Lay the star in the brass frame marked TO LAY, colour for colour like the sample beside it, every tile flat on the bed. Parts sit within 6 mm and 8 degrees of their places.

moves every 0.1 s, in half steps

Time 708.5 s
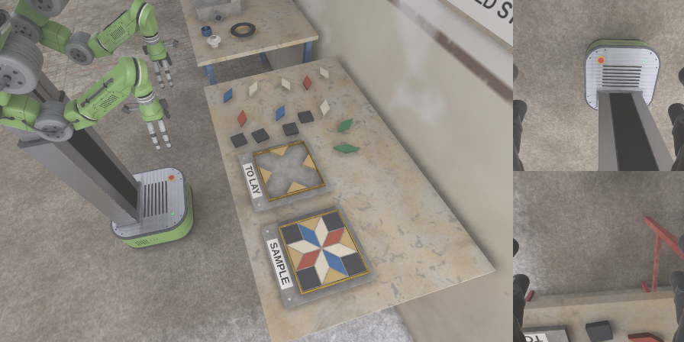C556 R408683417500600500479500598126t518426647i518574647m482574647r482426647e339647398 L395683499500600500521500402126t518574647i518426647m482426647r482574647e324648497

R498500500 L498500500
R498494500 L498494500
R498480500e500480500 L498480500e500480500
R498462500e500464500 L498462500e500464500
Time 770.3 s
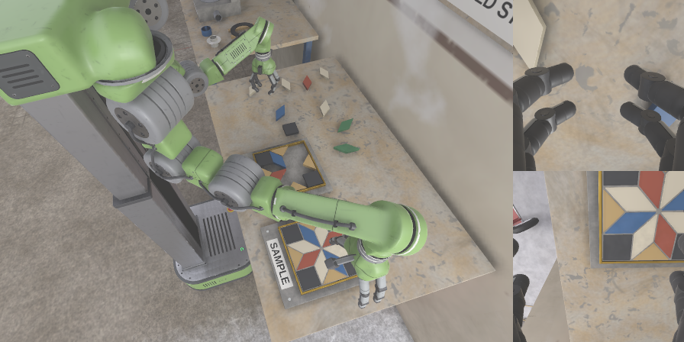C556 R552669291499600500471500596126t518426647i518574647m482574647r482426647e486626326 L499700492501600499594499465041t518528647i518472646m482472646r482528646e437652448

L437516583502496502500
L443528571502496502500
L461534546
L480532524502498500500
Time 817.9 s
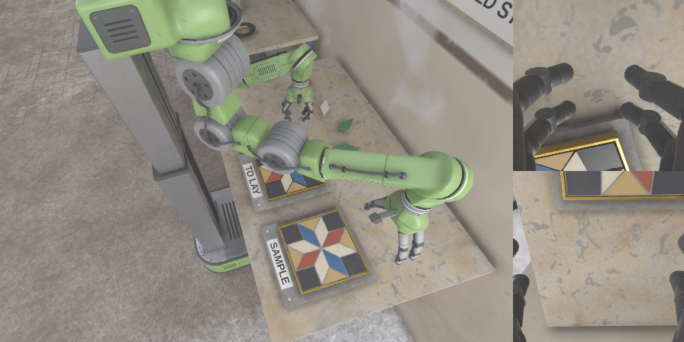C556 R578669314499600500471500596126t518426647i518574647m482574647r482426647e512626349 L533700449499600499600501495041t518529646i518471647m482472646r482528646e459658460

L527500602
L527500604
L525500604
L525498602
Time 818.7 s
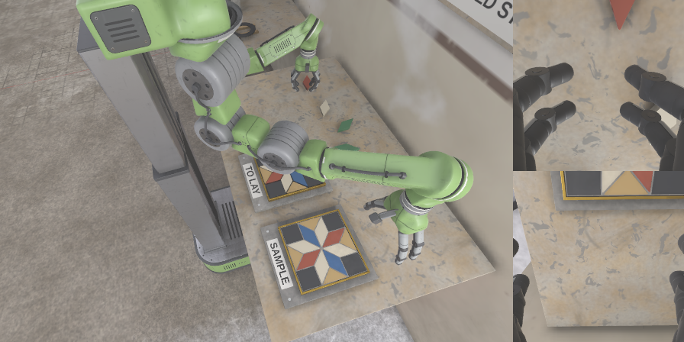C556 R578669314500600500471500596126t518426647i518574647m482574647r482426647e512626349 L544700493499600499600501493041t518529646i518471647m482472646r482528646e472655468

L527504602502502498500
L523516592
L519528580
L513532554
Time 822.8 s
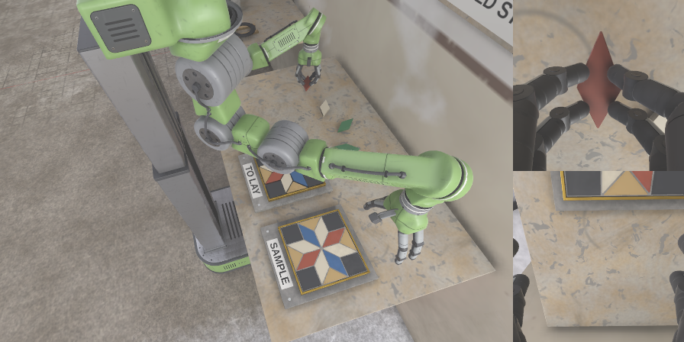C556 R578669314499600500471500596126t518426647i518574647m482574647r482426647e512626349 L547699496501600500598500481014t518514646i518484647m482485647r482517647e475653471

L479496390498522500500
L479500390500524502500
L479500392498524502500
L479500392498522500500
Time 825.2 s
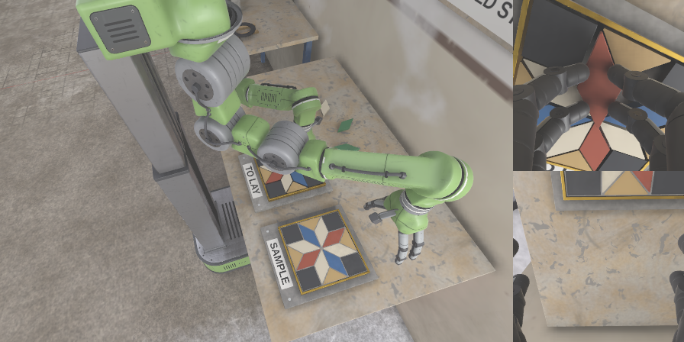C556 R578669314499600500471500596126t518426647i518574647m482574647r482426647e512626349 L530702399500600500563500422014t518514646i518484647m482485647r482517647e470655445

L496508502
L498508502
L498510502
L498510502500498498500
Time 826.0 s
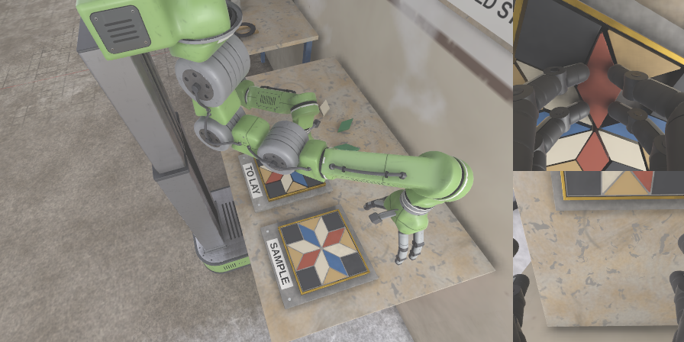C556 R578669314499600500471500596126t518426647i518574647m482574647r482426647e512626349 L530706399500600500566500424014t519515646i518485647m482485646r482517647e470657445

Lt500505501i500496500m500496501r500502500
Lt500505501i500495500m500495500r500502500
Lt500502500i500497500
hold
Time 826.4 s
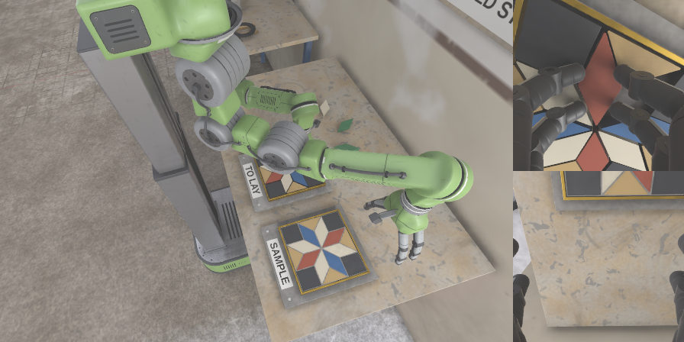C556 R578669314499600500471500596126t518426647i518574647m482574647r482426647e512626349 L530706399500600500566500424023t518520647i518481646m482481646r482519646e470657445

hold
hold
R496498504 L502486510500498500500t500504500i500496500m500496500r500504500
R494498508500500498500 L508472524500494500500t500509500i500491500m500491500r500509500
L521470548500488500500
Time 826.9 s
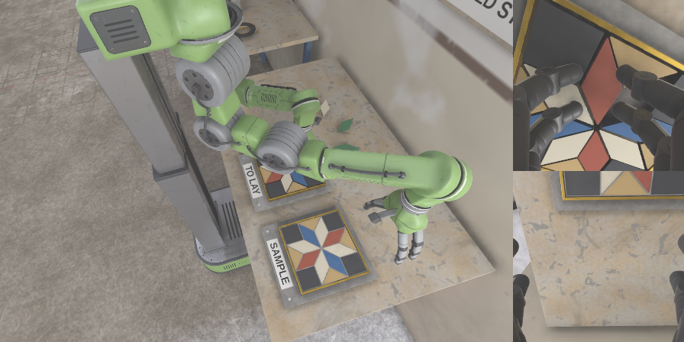C556 R578669315500600500471500596126t518426647i518574647m482574647r482426647e511627349 L531703401500600500567500426030t518523646i518477646m482477646r482523646e470656446

L531476572500482500500
R496498502 L539484588500478500500
L545494593500476500500
L545498593500476500500
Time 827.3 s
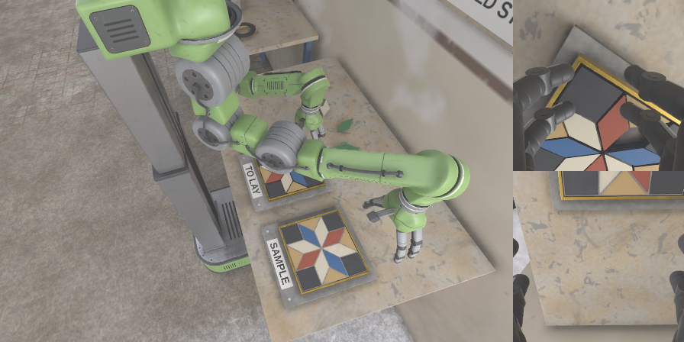C556 R577669315500600500471500596126t518426647i518574647m482574647r482426647e511627350 L539700418500600499578500437041t518528646i518472646m482471646r482528647e471655451

L543500594502476500500
L543498596502476500500
L543498596502474498500
L545498593502476498500
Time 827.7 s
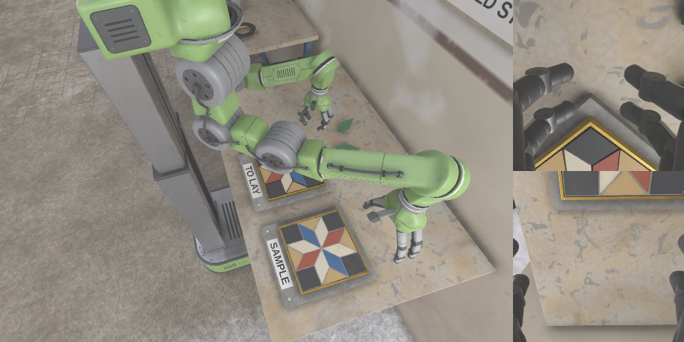C556 R577669315500600500471500596126t518426647i518574647m482574647r482426647e511627349 L549700438500600499588500452041t518528646i518472646m482471646r482528647e476654455

L545500595502476500500
L545500595502476500500
L543504594500476498500
L539516586500478498500
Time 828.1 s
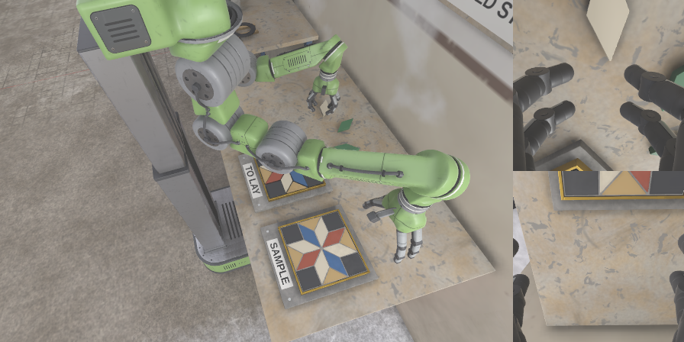C556 R577669315500600500471500596126t518426647i518574647m482574647r482426647e511627349 L559700459500600499595500469041t518528646i518472646m482471646r482528647e483653461

L535528574502480498500
L523532550502486498500
L508530526
L500518508
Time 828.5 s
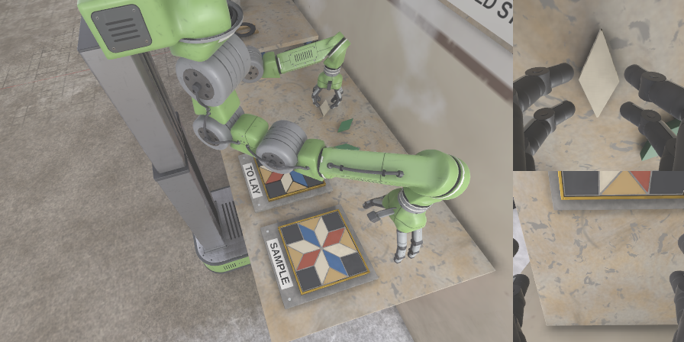C556 R577669315500600500471500596126t518426647i518574647m482574647r482426647e511627349 L564707470500600499598500479041t518528646i518472646m482471646r482528647e488653465

hold
L498498500
hold
hold
hold
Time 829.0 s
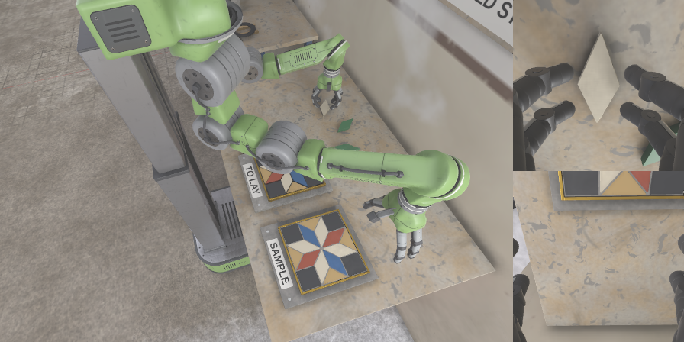C556 R577669315500600500471500596126t518426647i518574647m482574647r482426647e511627349 L564708470500600500598499478041t518528646i518472646m482471646r482528647e487653464

hold
R498498504
hold
hold
hold
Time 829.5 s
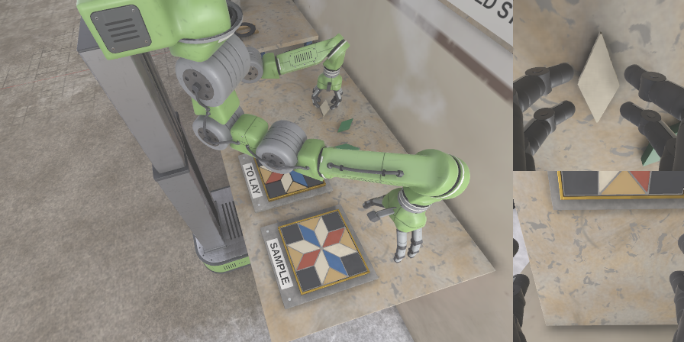C556 R577669315500600500471500596126t518426647i518574647m482574647r482426647e511627350 L564708470501600500598499478041t518528646i518472646m482471646r482528647e487653464

L498508500500500502500
L498514498t500497499i500505499m500505499r500494499
L498514498500502500500t500499500i500502500m500501500r500498500
L498510500t500496500i500504500m500504500r500496500
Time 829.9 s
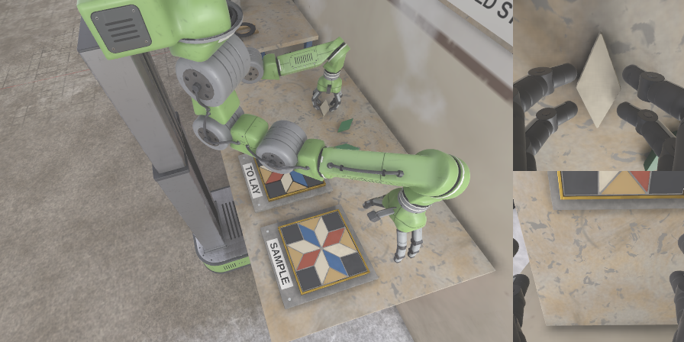C556 R577669315500600500471500596126t518426647i518574647m482574647r482426647e511627350 L564711470500600500597500477037t518527646i518474646m482473646r482525646e488653464

L498506502t500497501i500503501m500503501
Lt500499500i500499500m500501500r500500501
Lt500497500i500505499m500505499r500494499
Lt500498500i500502500m500502500r500498500
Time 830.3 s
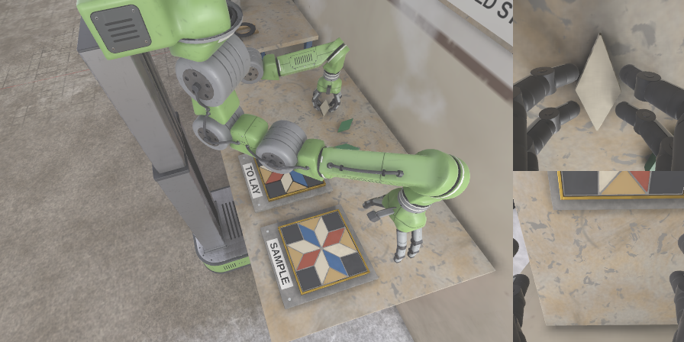C556 R577669315500600500471500596126t518426647i518574647m482574647r482426647e511627350 L564711470500600500597500477031t518524646i518477646m482477646r482522646e488653464

Lt500493501i500508501m500507501r500493500
Lt500489501i500510501m500510501r500490501
L496498500t500489500i500510500m500511500r500490500
Lt500498498i500504498m500504498r500496498
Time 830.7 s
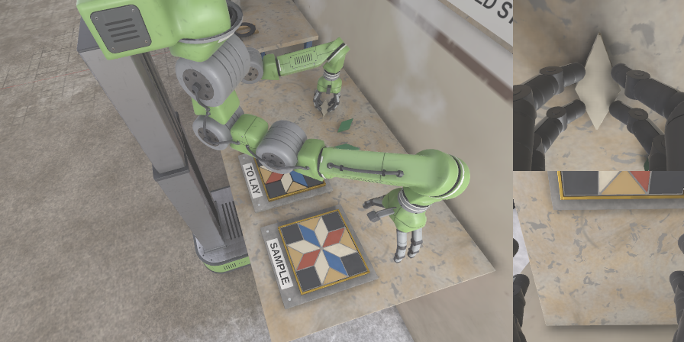C556 R577669315500600500471500596126t518426647i518574647m482574647r482426647e511627350 L564711470500600500597500477020t519517648i518481648m482481648r482518648e487653464

Lt500497496i500508495m500507495r500493495
Lm500506496r500494496
Lt500493498i500510497m500509497r500490497
Li500511497m500510498r500488497
Lt500494499
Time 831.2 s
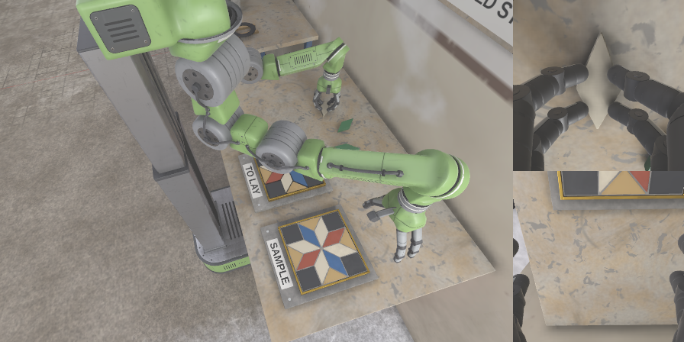C556 R577669315500600500471500596126t518426647i518574647m482574647r482426647e511627350 L564711470500600500597500477015t519514645i518484646m482484646r482517646e487653464

hold
L498502500
R496498500 L496488498
R496498498498500500500 L494470492500506500500
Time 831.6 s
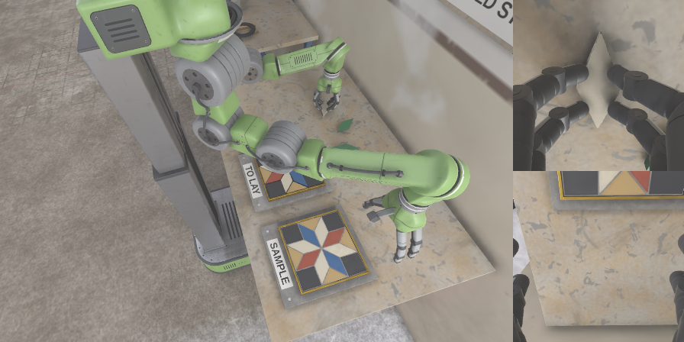C556 R577669315500600500471500596126t518426647i518574647m482574647r482426647e511627350 L564709469500600500597500477014t519514646i518484646m482484646r482517647e487653464

L488450472500516500500
R496496500 L477446450500526500500
L471456436500532500500
L467474428500538500500
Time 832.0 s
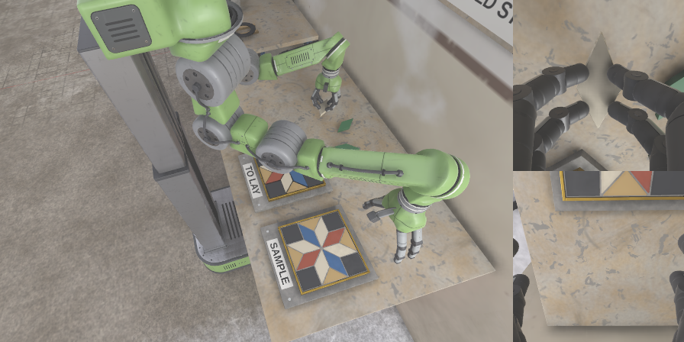C556 R577669315500600499471501596126t518426647i518574647m482574647r482426647e511627350 L560699458500600500591500458014t519514646i518484646m482484646r482517647e484652461

L467490426500540502500
L469496426498538502500
L469500426498538500500
L467500426498538500500
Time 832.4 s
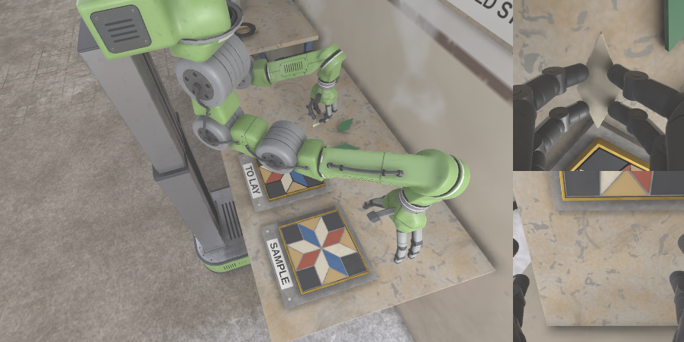C556 R577669315500600499471501596126t518426647i518574647m482574647r482426647e511627350 L554699442500600500575500434014t519514646i518484646m482484646r482517647e480652456

L467498428500538500500
L469498426500538500500
L467500426498540500500
L469498428498540500500e492504480
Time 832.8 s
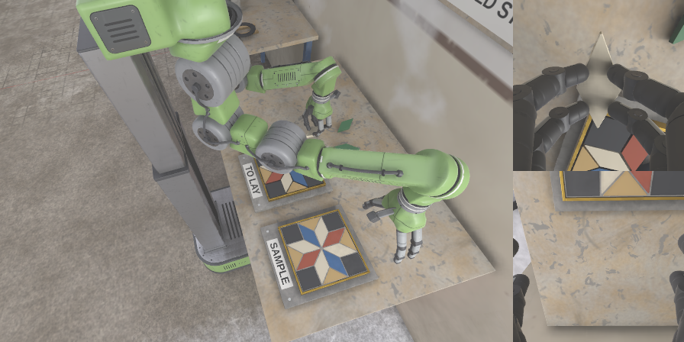C556 R577669315500600499471501596126t518426647i518574647m482574647r482426647e511627350 L547699426500600500552500415014t519514646i518484646m482484646r482517647e477652452

L469498428498538500500e494502478
L469498426498538502500e496498478
L469496426498538500500e498496476
L467498426500538500500e498496474
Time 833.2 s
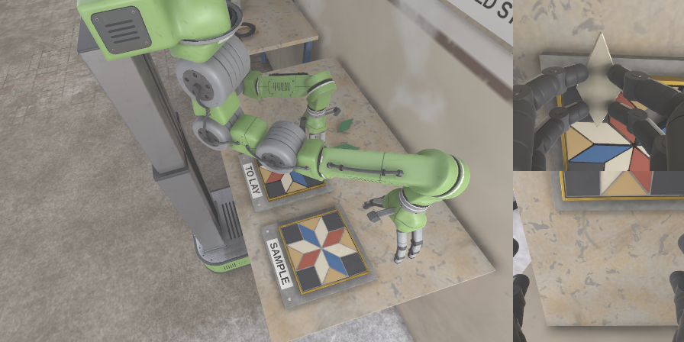C556 R577669315500600499471501596126t518426647i518574647m482574647r482426647e511627350 L541699410500600500526500403014t519514646i518484646m482484646r482517647e476652447

L467500428500538500500e500496474
L467500428498538500500e502496472
L471504432498536500500
L473508440498532500500
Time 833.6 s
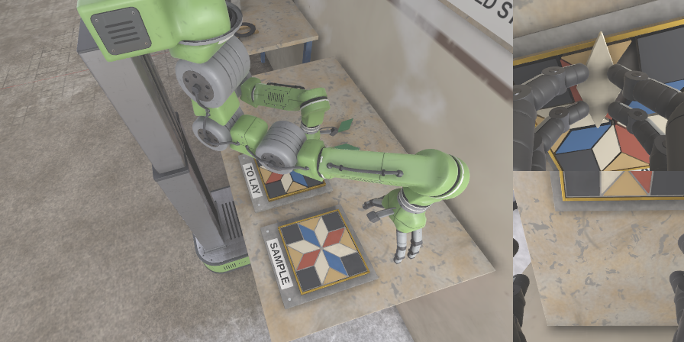C556 R577669315500600499471501596126t518426647i518574647m482574647r482426647e511627350 L535700394500600501499501400014t519514646i518484646m482484646r482517647e475651441

L479512456498524500500
L486512474498514500500
L492508488498506500500
hold
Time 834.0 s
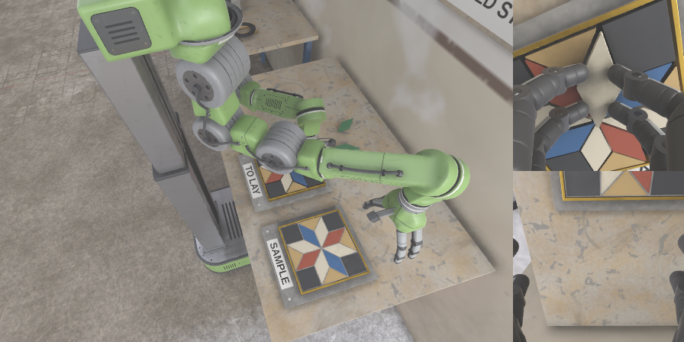C556 R577669315500600499471501596126t518426647i518574647m482574647r482426647e511627350 L533702389500600500489500401014t519514646i518484646m482484646r482517647e475652439

hold
hold
L498498502500500500500
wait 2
L496500502
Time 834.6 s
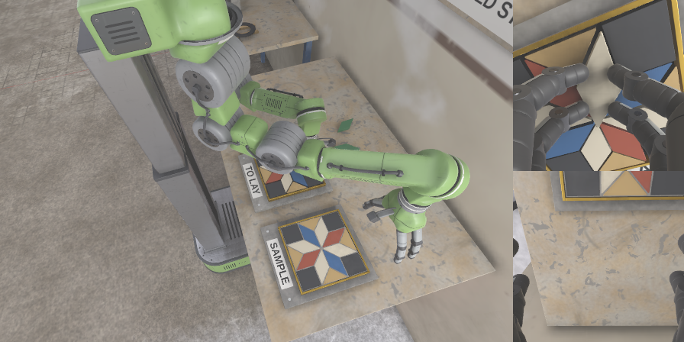C556 R577669315500600499471501596126t518426647i518574647m482574647r482426647e511627350 L533702389500600500489500401014t519514646i518484646m482484646r482517647e475652439

L496504504
L496508502
L498510502
L498510502
